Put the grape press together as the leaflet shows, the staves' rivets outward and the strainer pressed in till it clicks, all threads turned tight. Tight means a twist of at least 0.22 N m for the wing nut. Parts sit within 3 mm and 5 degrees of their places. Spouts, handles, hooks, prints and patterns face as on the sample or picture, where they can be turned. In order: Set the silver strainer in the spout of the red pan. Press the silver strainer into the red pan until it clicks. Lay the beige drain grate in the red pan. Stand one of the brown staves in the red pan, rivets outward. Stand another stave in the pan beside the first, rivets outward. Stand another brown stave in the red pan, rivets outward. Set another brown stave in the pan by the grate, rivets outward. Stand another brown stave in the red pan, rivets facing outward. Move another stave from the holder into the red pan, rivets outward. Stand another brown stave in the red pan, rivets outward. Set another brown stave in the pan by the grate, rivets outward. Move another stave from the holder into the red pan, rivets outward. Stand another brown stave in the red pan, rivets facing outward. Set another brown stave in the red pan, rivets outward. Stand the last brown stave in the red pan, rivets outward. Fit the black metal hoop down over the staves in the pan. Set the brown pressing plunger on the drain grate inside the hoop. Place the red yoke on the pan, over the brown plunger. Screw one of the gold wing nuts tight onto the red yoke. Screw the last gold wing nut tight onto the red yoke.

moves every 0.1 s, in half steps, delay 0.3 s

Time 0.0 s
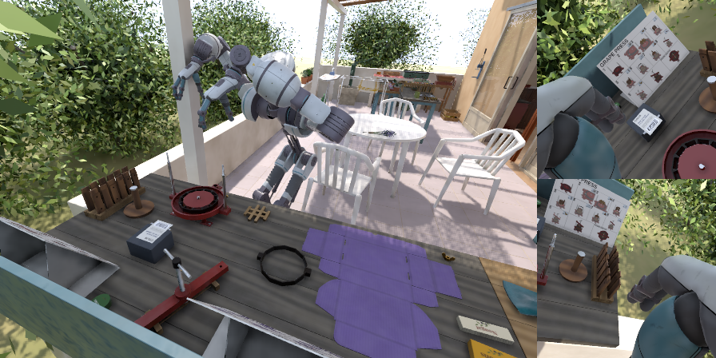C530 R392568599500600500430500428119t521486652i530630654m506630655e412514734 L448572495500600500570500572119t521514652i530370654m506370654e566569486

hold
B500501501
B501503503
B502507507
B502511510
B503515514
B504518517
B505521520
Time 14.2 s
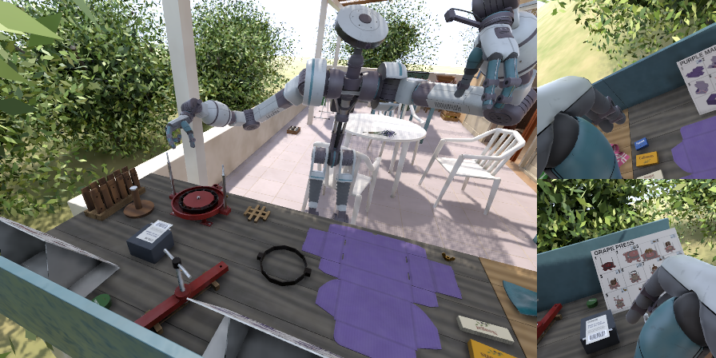C530 R402609518538567436422486439043t521512653i521596654m508554593e473616651 L635526417500600500513500599119t521514652i530370654m506370654e720543479

R520600548496504488500t500507499i501488498m500500498e565534523
R513608534499504487500t500499500i500499500m501500500e550532508
R509612526499504487500t500504500m500500501e544534496
R506614516498502489500i500501501
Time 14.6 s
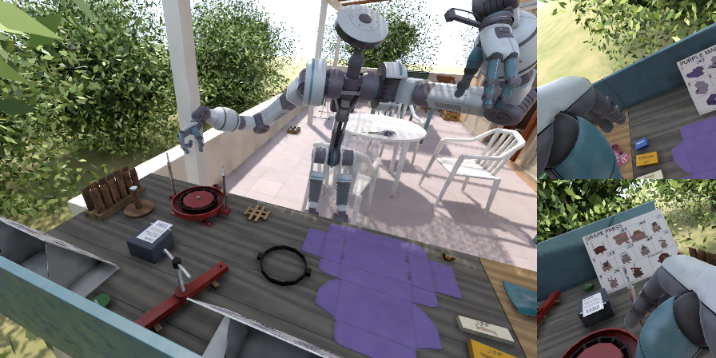C530 R408624535541562434419492442029t521523653i522590654m508554593e490625660 L635526417500600500513500599119t521514652i530370654m506370654e720543479

R504612512498502492500t501517497i502485497m500500498
R503606507499502494500t500501500i500501500m500501500
R502594504499502497500t500501500i500502500
R502574501t500494502i499510502m500500502
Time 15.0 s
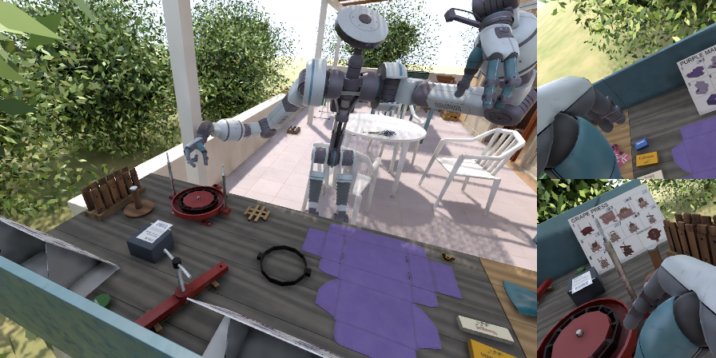C530 R411644540544558432417497444026t521524653i522588654m509554593e500632660 L635526417500600500513500599119t521514652i530370654m506370654e720543479

R500552500t500498501i499504501
R500526500
hold
hold
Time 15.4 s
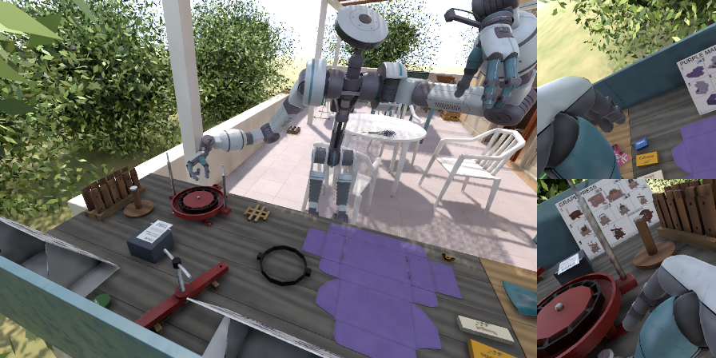C530 R411666542546555430417500445021t521529653i523586654m508555593e505639654 L635526417500600500513500599119t521514652i530370654m506370654e720543479

hold
hold
R502500487
R505502475503502499500
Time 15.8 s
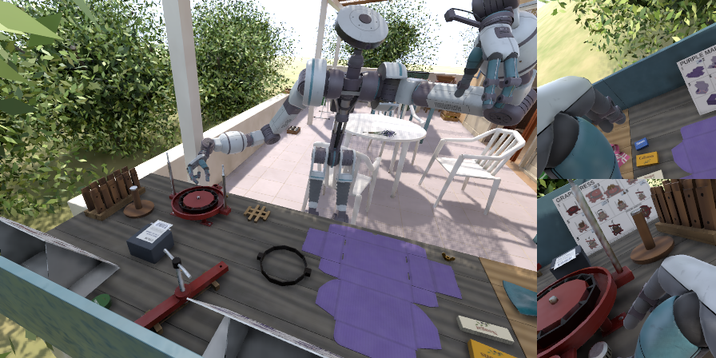C530 R411669542546556431417500445023t521528653i522588655m509554593e505639653 L635526417500600500513500599119t521514652i530370654m506370654e720543479

R512510469
R516518470
R518522471
R519522472
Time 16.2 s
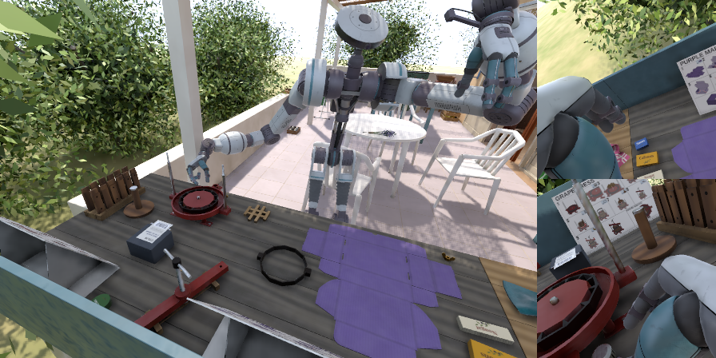C530 R412670538545556431416500446023t521528653i522588655m509554593e505640653 L635526417500600500513500599119t521514652i530370654m506370654e720543479

R518522474
R518520474t500503500i500497500
R514518476t500507500i501494500
R513514482
